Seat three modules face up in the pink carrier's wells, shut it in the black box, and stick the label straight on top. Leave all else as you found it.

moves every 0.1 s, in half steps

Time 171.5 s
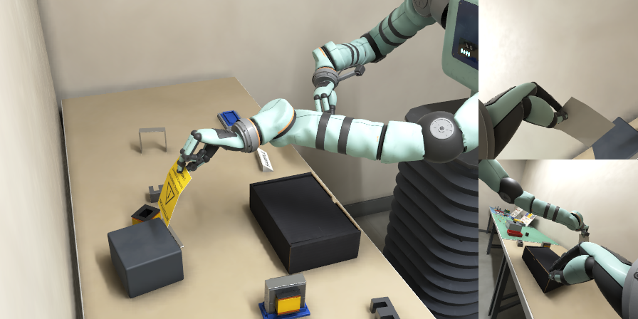C532 R550648531518579442444459428000t513536605i518544605m504541605e592637632 L471631455437570466561572533000t514464603i514456605m505463553e582615453

Li503513495
hold
R494500495
Li496515492
Lt499492497i493505497m500499500
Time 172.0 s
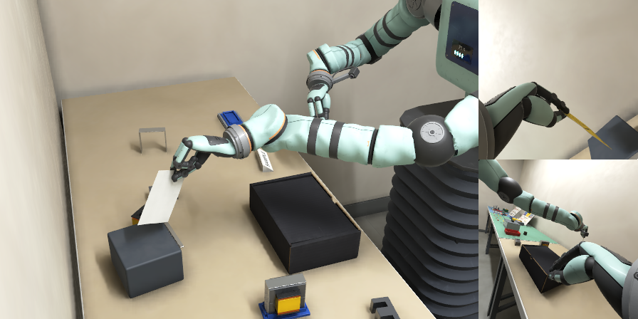C532 R546649530519579442443460428000t513536605i518544605m504541605e592637631 L467634453438571467562571534000t511461602i519460604m505463553e581615453

Lt500499500i494501499
Li498503499
Lt506498500
hold
R500498497502500501500 L509498502
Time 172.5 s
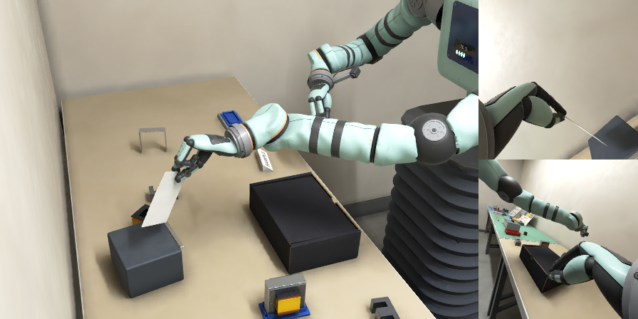C532 R546650530519579442443460428000t513536605i518544605m504541605e592637631 L468634453438571467562570534000t507462603i514458605m505462553e581615454

R489498494504496505500 L521502508t506495499i501505498
R471504486508492509500 L534508518i501506498
R447512471513490512500 L552516531
R429518455515488516500 L567520540499502502500t506494498i501507497
R424522441515486516500 L580516547t506492497i501509496
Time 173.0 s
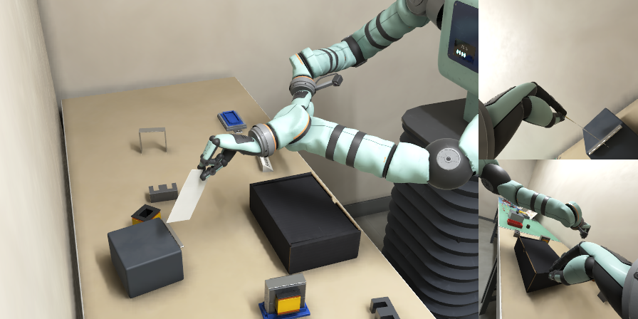C532 R533654523515586452454463419000t513536605i518544605m504541605e579636624 L480638462437570467562571533000t507462603i515459605m505462553e589626451

R427524431516486515500e422504414 L589510549502502501500t507490496i502510495e553562492
R429522425515486514500e427502403 L595504546502504501500t507489496i502512495e556556489
R431518419513488512500 L599500541499506502500t507488495i502512494e559552491
R435514417514488511500 L599496534498506499500t506490496e562550491
R445510414513486510500 L601496525500508500500e562544487
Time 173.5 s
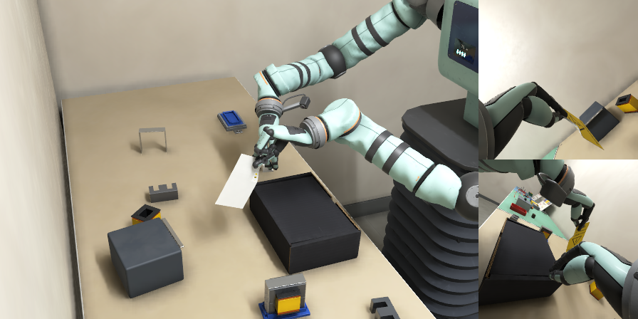C532 R513660502511593465470470410000t513536605i518544605m504541605e559635598 L506639473435570470564571530000t506459601i515465602m505462553e605642448

R457504411511488506500 L603498519500510500500e567540480
R474498418509490504500 L599500511500510500500e568534476
R491496438505494504500 L591512505501510498500e568526473
R499494462503498502500 L578526506500510497500e562520474
R502494484 L558540509498506499500e553514479
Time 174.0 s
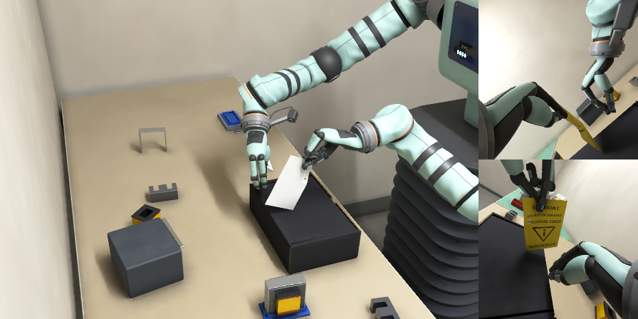C532 R508660485512595472477475406000t513536605i518544605m504541605e551629577 L530643476433571476567571524000t506458601i516466602m505462553e624651441

R501496498500500500500 L542548511500504500500
L528546509t508494498i501504498
L521538508t508495499i500503499
L514524505
L510512503
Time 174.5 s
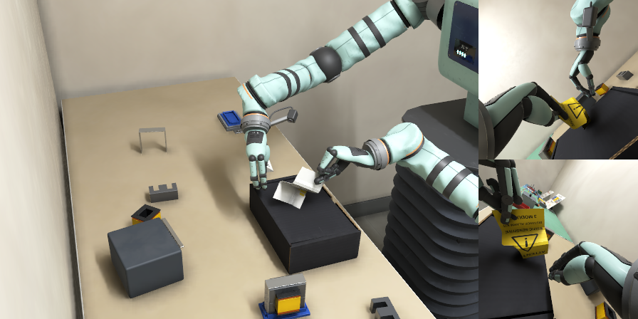C532 R508660485512595472477475406000t513536605i518544605m504541605e551629577 L536653478433571477567571523000t506455600i516469600m505461553e632653440

hold
hold
Lt508495499i500501499
hold
R503498500 Lt508494498i500502499
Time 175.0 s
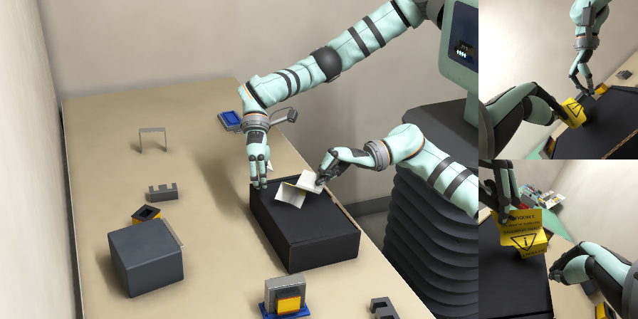C532 R508660485512595472477475406000t513536605i518544605m504541605e551629577 L536654478433571477567571523000t506455600i516469600m505461553e633653440

Lm500501500
L502498501
hold
L502496501
L502496501
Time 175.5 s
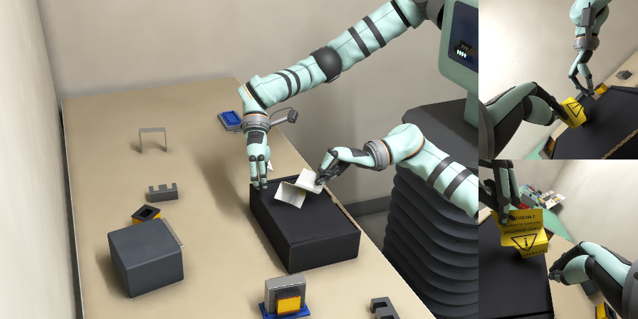C532 R508660485512595472477475406000t513536605i518544605m504541605e551629577 L536654478433571477567571523000t506454600i516469600m505461553e633654440

hold
hold
L502492501
L502484501
L504472501
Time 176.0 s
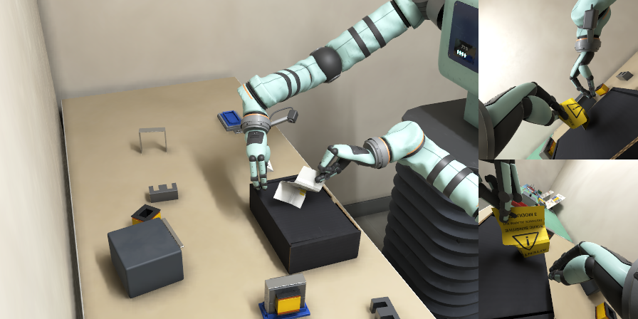C532 R508660485512595472477475406000t513536605i518544605m504541605e551629577 L536652478433571477567571523000t506454600i516469600m505461553e632654441

L504462501e488496499
L502454501e482494501
L498450499e479496504
L498456499e481496506
L498468499
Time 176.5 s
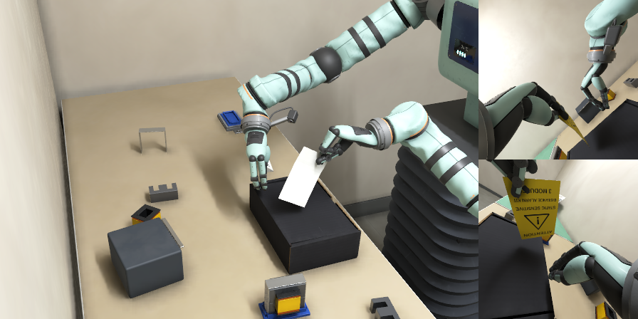C532 R508660485512595472477475406000t513536605i518544605m504541605e551629577 L536641478433571477567570523000t506454600i516469600m505461553e629653441

L500480500
hold
hold
hold
R496496505500504500500
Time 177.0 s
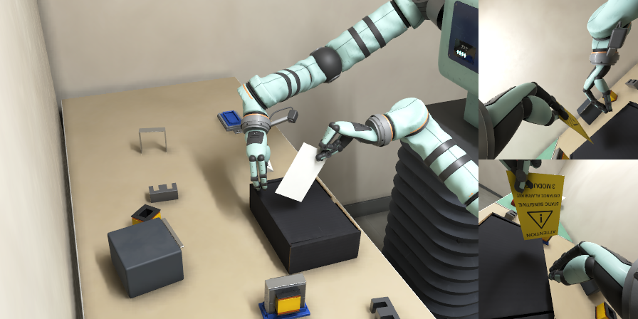C532 R508660485512595472477475406000t513536605i518544605m504541605e551629577 L536639478433571477567571523000t506454600i516469600m505461553e628653442

R489494512501510498500
R478494519502518494500
R472494524503524490500
R466492529504530488500
R462492531504532488500
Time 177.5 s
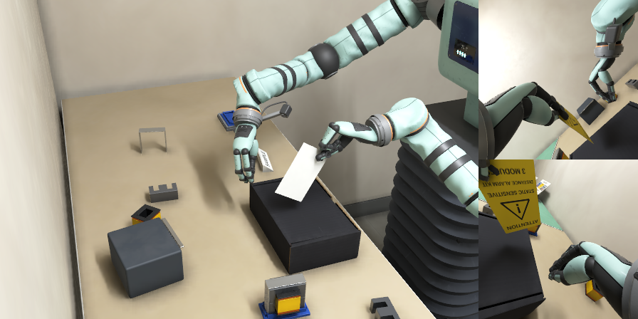C532 R500659491513595471455480413000t513536605i518544605m504541605e550627580 L536639478433571477567571523000t506454600i516469600m505461553e628653442

R460492533504532488500
R460492533506532489500
R460492533506534489500
R462492531506534489500
R460492533506534489500
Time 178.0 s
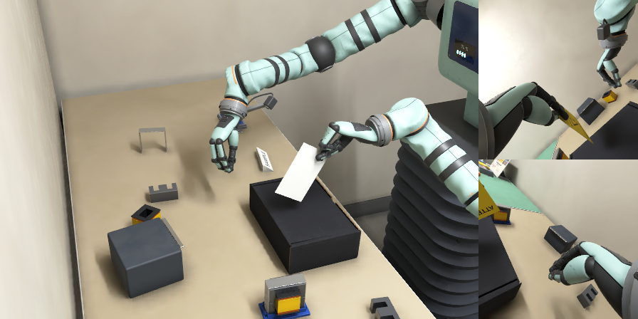C532 R488658500515595471429490431000t513536605i518544605m504541605e548624583 L536639478433571477567571523000t506454600i516469600m505461553e628653442

R460492533504532488500
R464492528503530490500
R468492526503528492500
R477494520505520494500
R488496513504512495500
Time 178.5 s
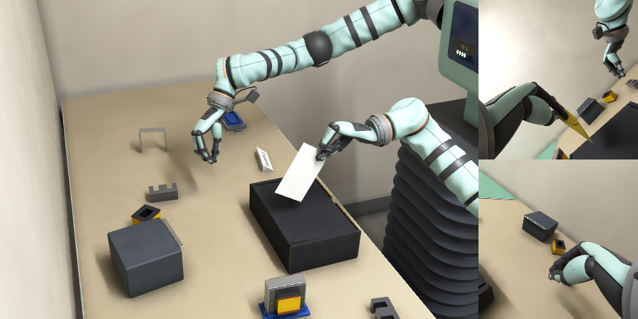C532 R480657507517594470414500449000t513536605i518544605m504541605e545620583 L536639478433571477567571523000t506454600i516469600m505461553e628653442

R495496506501506498500
hold
hold
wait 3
B498496505
B496488515
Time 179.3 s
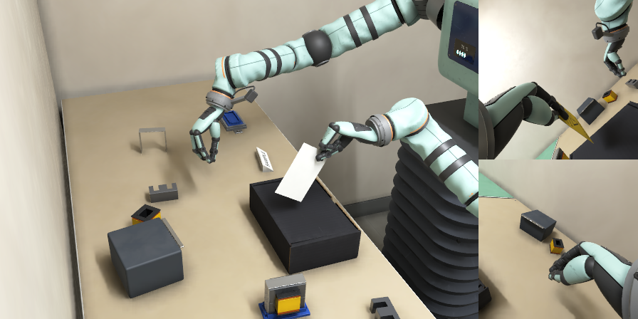C532 R479657507517594471413500450000t513536605i518544605m504541605e545620584 L536640478433571477567570523000t506454600i516469600m505461553e628653442

B494480526
B492472535
B490464544
B488457553
B487451561
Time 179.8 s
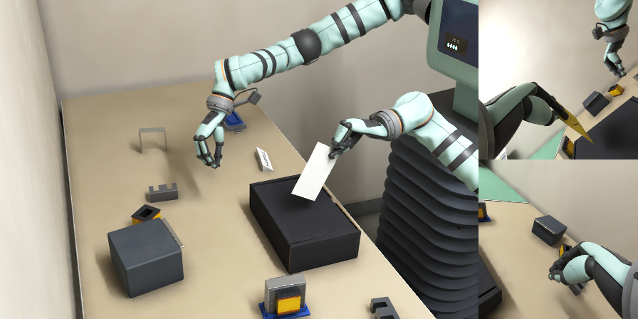C532 R483657501521594473421500438000t513536605i518544605m504541605e537620586 L543639480437571468563571533000t506454600i516469600m505461553e639653459

B486446567
B485442572
B484439576
B484437578
B484436579
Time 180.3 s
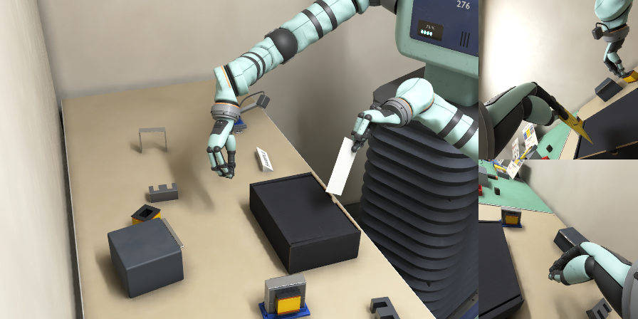C532 R491657491527594480441500419000t513536605i518544605m504541605e520620587 L555639487448571452551571549000t506454600i516469600m505461553e654653493

B484436579
B485438577
B485441573
B485445568
B487449562
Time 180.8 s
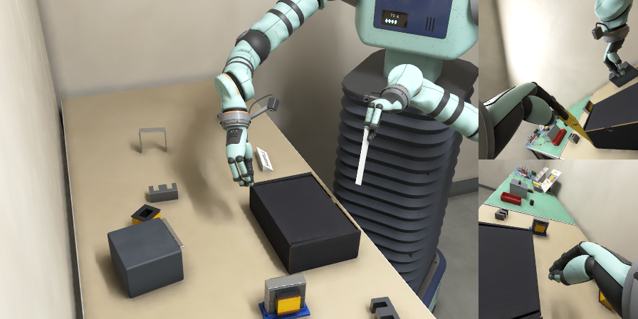C532 R502657483532594488466500406000t513536605i518544605m504541605e503620584 L564639498464571439536571561000t506454600i516469600m505461553e658652531

B488455556
B489462547
B491470538
B494478528
L507498498 B496486518
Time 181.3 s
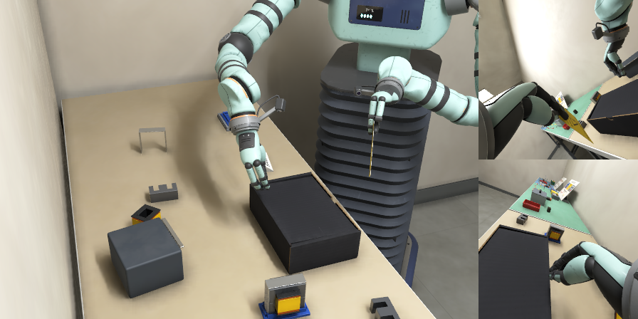C532 R509657481534594494483500402000t513536605i518544605m504541605e493620579 L568639506475571434525571566000t506454600i516469600m505461553e655652553

B498494508
hold
R504496501
hold
hold
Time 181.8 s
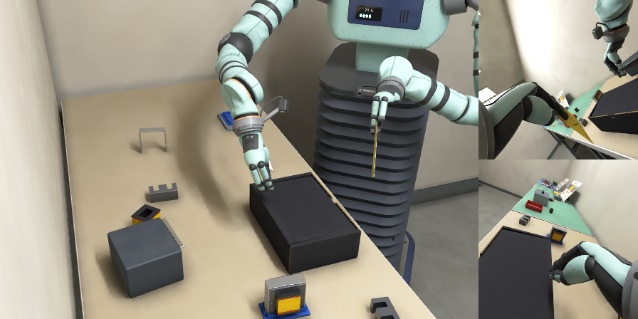C532 R511657480534594495484500401000t513536605i518544605m504541605e493620579 L569640505476571434524571567000t506454600i516469600m505461553e655653555

hold
hold
hold
hold
R497496510500502500500 L495498494502498504500
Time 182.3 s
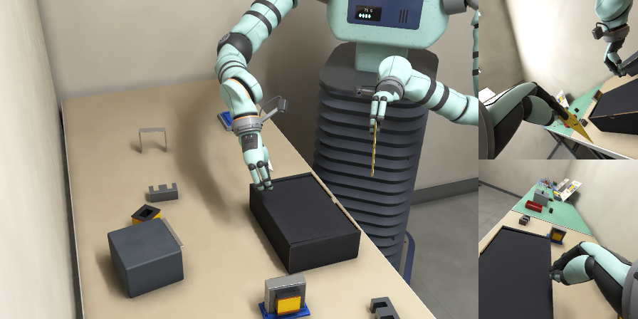C532 R510657480534594494484500401000t513536605i518544605m504541605e492620579 L569639506476571434524571567000t506454600i516469600m505461553e655653555

R491496518 L485500486504496511500
R488496519500504500500 L470502477507496518500
R490498517500504500500 L460504467510494523500
R493498512 L454504461514492528500
L453504460517490530500e446492492
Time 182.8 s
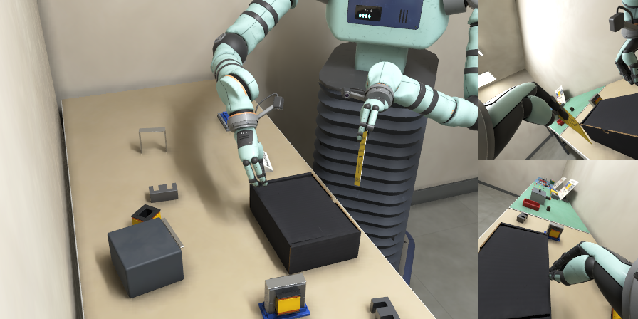C532 R508657484533594493481500402000t513536605i518544605m504541605e489621583 L560641498467571438508567574000t506454600i516469600m505461553e645653555

L451502461517490530500
L452500464516492532500
L452498467516492532500
L453498470519492532500e446482492
L453496473520492530500e453474480
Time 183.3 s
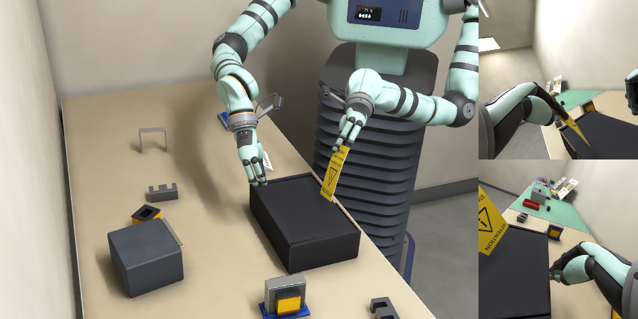C532 R508657484533594494481500402000t513536605i518544605m504541605e489621583 L545642488451569447483553583000t506454600i516469600m505461553e630649554

L452494474520492530500e455470474
L453492473520492530500e457464471
L454490475518492529500e461460466
L458490476518492526500e465458466
R503496502 L461492479518492523500e466462472
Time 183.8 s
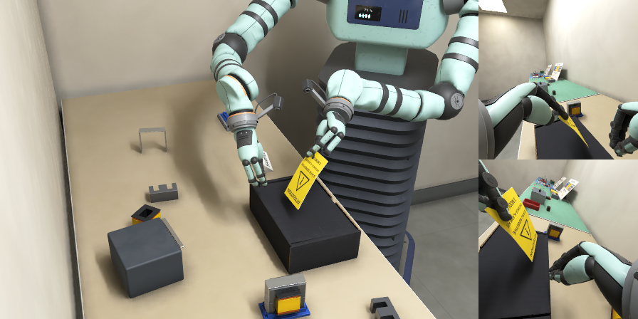C532 R508657484533594494481500402000t513536605i518544605m504541605e489621583 L531641481437563455465530589000t506454600i516469600m505461553e619639546

L472492484514494518500e474468478
L484494491509498512500e486478485
L495496496505500506500e493488492
L502496501e497496498
L503496502e497498498
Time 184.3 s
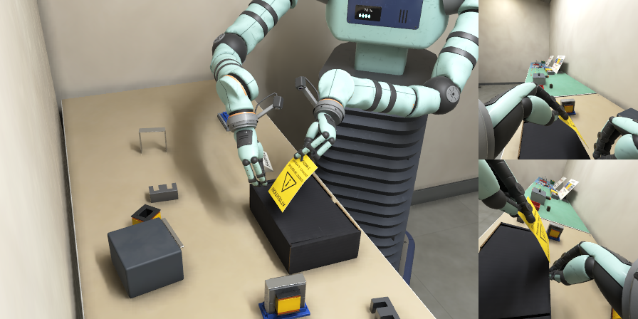C532 R508657484533594494481500402000t513536605i518544605m504541605e489621583 L526640478432560458460518590000t506454600i516469600m505461553e615635543

hold
hold
hold
L504496501
L506496499
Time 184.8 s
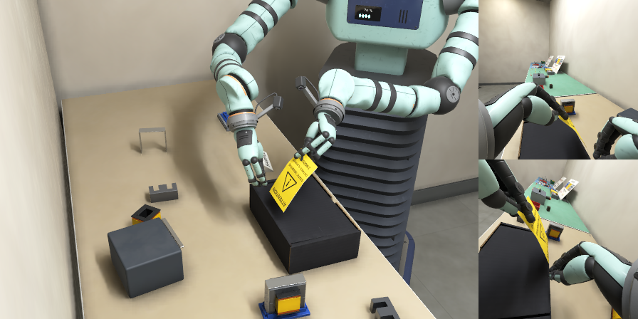C532 R508657484534594494481500402000t513536605i518544605m504541605e489621583 L526640478432560458461519590000t506454600i516469600m505461553e615635543

hold
hold
hold
L504504505
R502498504 L507512510e509500494
R504500505 L512520514e517504490
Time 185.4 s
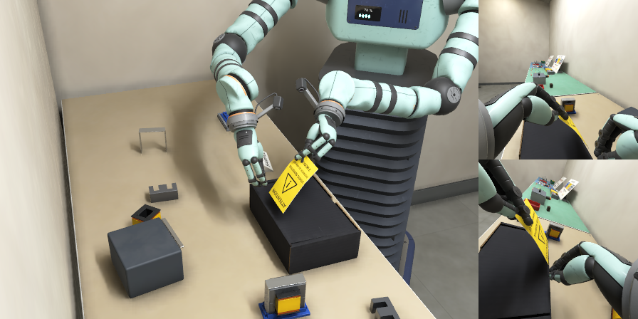C532 R507657484534594494481500402000t513536605i518544605m504541605e489621583 L527642479432560458461519590000t506454600i516469600m505461553e616635543

R504502505 L518528516498500499500e520512497
R502504507 L522536514e521518506
R502502507 L523536512e523518510
R504502508 L522532511e520514507
R504502508 L520526507
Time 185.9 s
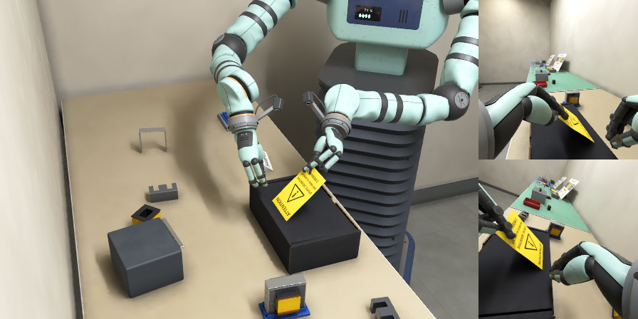C532 R508659485534594494481500402000t513536605i518544605m504541605e489622585 L532651482433560457461520590000t506454600i517469600m505461553e623640544

L514518505
R502500504 L509510504
hold
hold
hold
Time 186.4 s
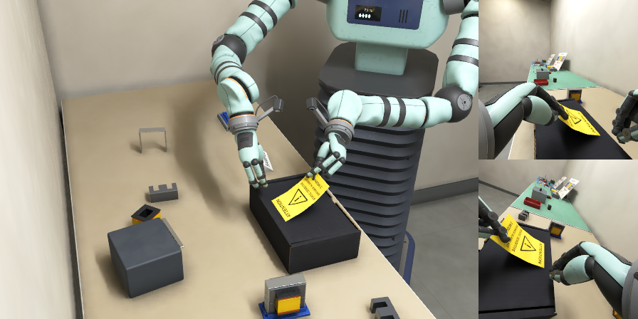C532 R508660486534594494481500402000t513536605i518544605m504541605e489623585 L533654483433560457461520590000t506454600i517469600m505461553e624641545

R508496493 L502498501
R516496485
R526494472500502500500 L500500500502500501500
R533494462 L498500499
R536498462 L500500500
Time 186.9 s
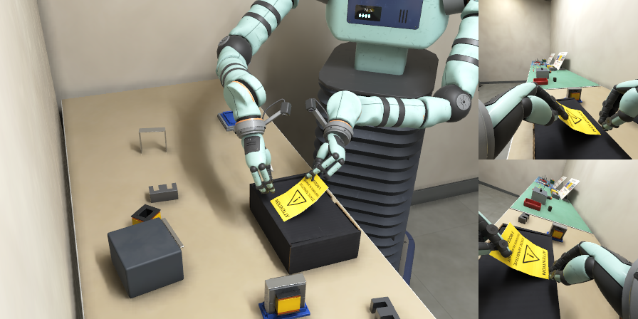C532 R512660480534594494481500402000t513536605i518544605m504541605e493621579 L533655483432560458461519590000t506454600i517469600m505461553e624641545

R534502465 L502502501502500501500
R526506472 L500504503
R519510482 L500504503
R514510491 L502502501
R511510496 L502502501
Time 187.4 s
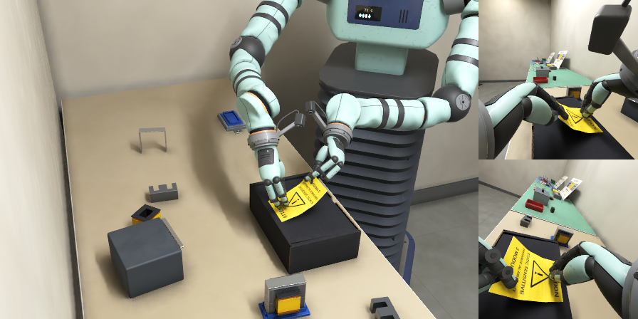C532 R519662473534594494481500402000t513536605i518544605m504541605e501620572 L533657483432560458460518590000t506454600i517469600m505461553e624641545

R506508499t500504498
R503508502
R503506502
Rt500504499
R502502504
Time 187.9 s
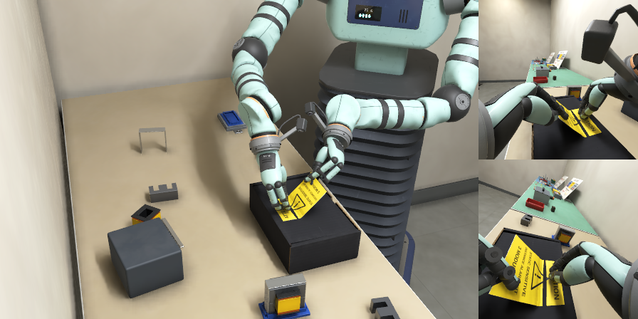C532 R519664472534594493481500402000t513536604i518544605m504540604e502620572 L533657483432560458460518590000t506454600i517469600m505461553e623641545

hold
Rm500501501
hold
hold
L503498502
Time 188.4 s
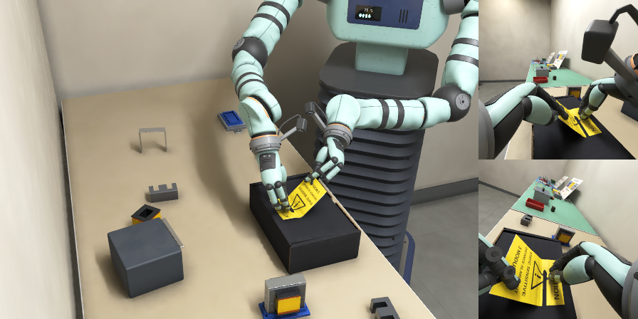C532 R519664472533594493481500402000t513536605i518544605m504540604e502620572 L533657483432560458460518590000t506454600i517469600m505461553e623641545

L503502502
R505504504 L505504504
R506504505 L505508504
R511504506 L503510502
R512504507 L503510502498500499500
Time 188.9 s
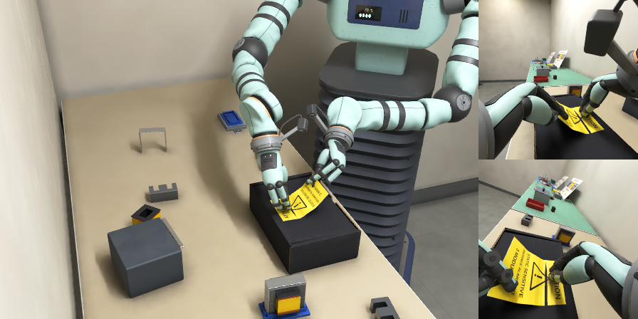C532 R520665473533594493481500402000t513536605i518544605m504540604e502621572 L534659483432560458460518590000t506454599i517469600m505461553e624642546

R515504506 L503508502
R512504507 L503508500497502500500
R514504508 L504504498494506498500t507502501i499497501m500501502
R514504508 L505500496490510497500t505514504i498486504m500500504
R515504506 L505498494488512496500t504521505i497477505m500502508
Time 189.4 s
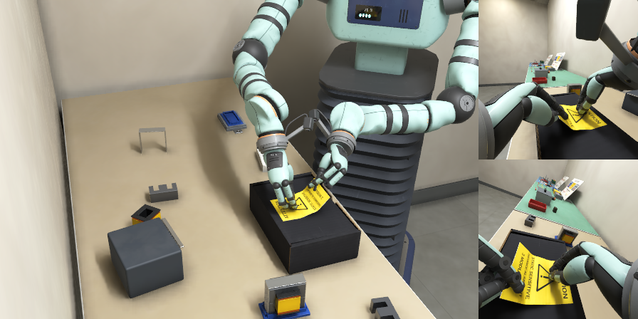C532 R523665474533594493481500402000t513536605i518544605m504540604e502622573 L535661483431560458465523591000t506456600i516469600m505462554e627643545

R515504506 L505498494486514495500t505523504i497475505m500501505e521490476
R515504506 L504498495485514496500t507522504i496476503m500500505
R512504507 L506496495485514496500t508516501i497484500m500500502
R510502507 L506496495485516494500t507511500i499496500m500500502
R508502506 L505494496484518495500t506507500i500503500
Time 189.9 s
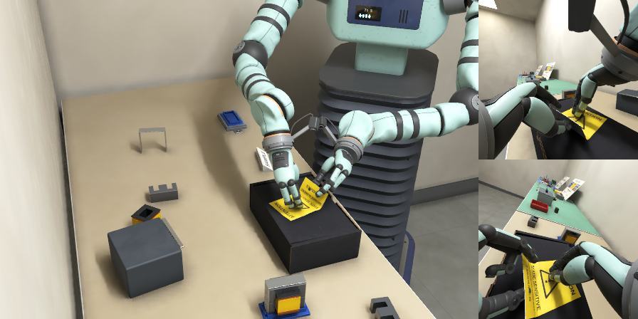C532 R526665475533594493481500402000t513536605i518544605m504539603e502623574 L536661481429558459478537590019t512482604i512438605m505463561e633641540

L507492498484518495500t505504500i501506500m500500501
L507490498482518494500t504501500m500500501
L505490496482518494500t503498500
L505492496484516495500t502495500
L507492498488512496500t501493500
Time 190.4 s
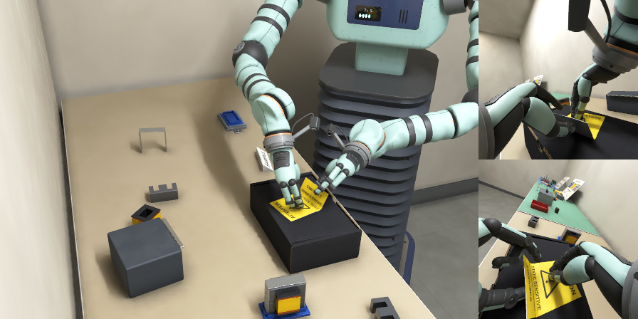C532 R526665475533594493481500402000t513536605i518544605m504539603e502623574 L536660480426555462495552585021t516487605i513444605m505463562e639638535

L505494496491508498500t500491500
L505496496496506499500t499489500
Lt498488499e502490491
Lt497488498
L504496498500498500500t496488498
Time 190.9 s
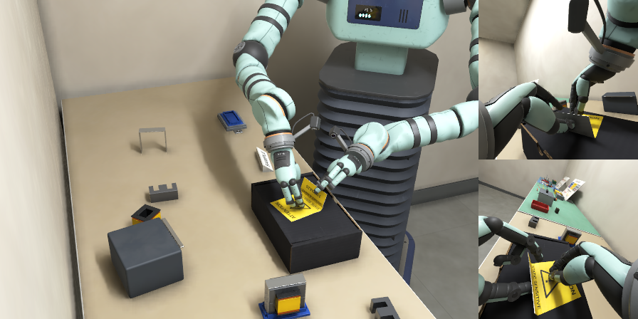C532 R527665475534594493481500402000t513536605i518544605m504539604e503623574 L536660480424554464500555583016t517482606i513444605m505463562e640636533

Lt496488498
Lt496488497
R500504503 L505496496t496489497
L506496495t496489497
L505496496t498497499
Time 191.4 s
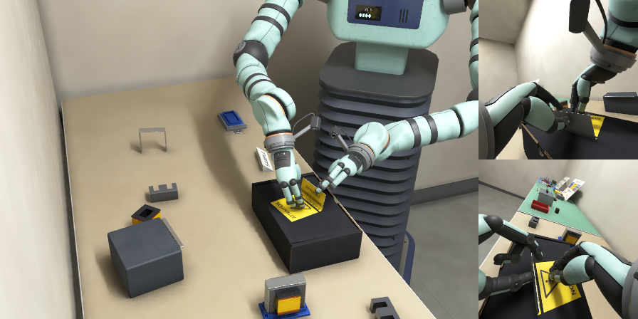C532 R527665475534594493481500402000t513536605i518544605m504539604e503623574 L537660479425554463499555583005t512471603i513444605m505463562e640636533

L502498497t500505501
L504498495t501507501
Lt501506501
L505496496
L504496495
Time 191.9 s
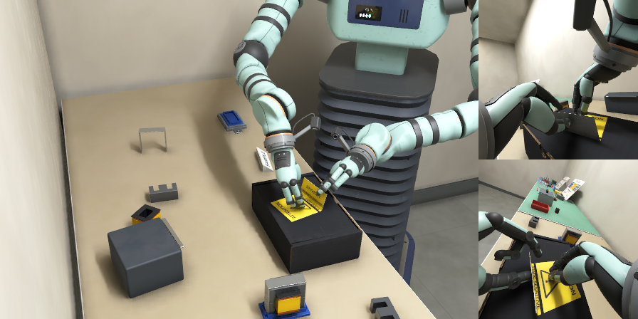C532 R527665475534594493481500402000t513536605i518544605m504539603e503623574 L538660478425554463499555583011t512477604i513444605m505463562e640635533

L504496495
L502498497
hold
L503496500
hold
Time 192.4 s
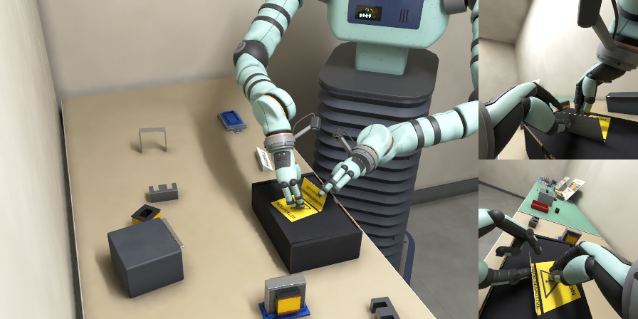C532 R527665475534594493481500402000t513536605i518544605m504539603e503623574 L538660477425554463499555583012t513478604i513444605m505463562e641635533

hold
L499498502
hold
hold
R499500504
